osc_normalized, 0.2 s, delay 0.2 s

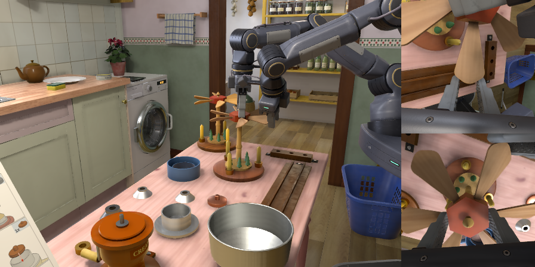R 625 -96 216, 2 -1 -100, 11 99 -1, 59. L 535 -28 200, -19 -47 -86, -51 -70 50, 25. Base. Camera 831 951 482, -7 -95 -31, -100 7 -1

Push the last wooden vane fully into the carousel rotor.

[0.017, -0.012, 0.000, 0.000, 0.000, 0.000, 0.10, -0.007, 0.005, -0.001, 0.000, 0.000, 0.000, 0.57, 0.000, 0.000, 0.000]
